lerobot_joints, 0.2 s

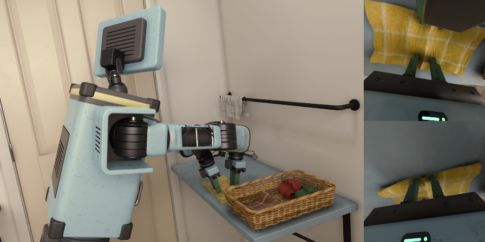R joints 101 -3 -103 47 99 -78 -119, 548 9 815, -17 3 -99, -20 -98 0, 29. L joints 88 19 -89 100 53 -83 71, 465 24 816, 23 -4 -97, -20 -98 -1, 29. Torso joints 444. Base. Camera -157 -1036 1352, 42 89 -17, 89 -44 -13
{"right_j1.pos": 100.8, "right_j2.pos": -2.6, "right_j3.pos": -102.9, "right_j4.pos": 47.1, "right_j5.pos": 98.8, "right_j6.pos": -78.0, "right_j7.pos": -119.4, "right_grip.pos": 26, "left_j1.pos": 87.6, "left_j2.pos": 19.0, "left_j3.pos": -89.1, "left_j4.pos": 100.5, "left_j5.pos": 52.7, "left_j6.pos": -83.0, "left_j7.pos": 71.2, "left_grip.pos": 27, "t1.pos": 444.1, "forward.pos": 0.0, "left.pos": 0.0, "turn_left.pos": 0.0}

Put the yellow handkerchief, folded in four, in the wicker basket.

{"right_j1.pos": 100.6, "right_j2.pos": -2.7, "right_j3.pos": -102.9, "right_j4.pos": 46.7, "right_j5.pos": 98.8, "right_j6.pos": -77.9, "right_j7.pos": -119.7, "right_grip.pos": 26, "left_j1.pos": 87.4, "left_j2.pos": 19.0, "left_j3.pos": -89.4, "left_j4.pos": 100.1, "left_j5.pos": 52.5, "left_j6.pos": -82.9, "left_j7.pos": 71.1, "left_grip.pos": 26, "t1.pos": 443.7, "forward.pos": 0.0, "left.pos": -0.1, "turn_left.pos": 0.0}
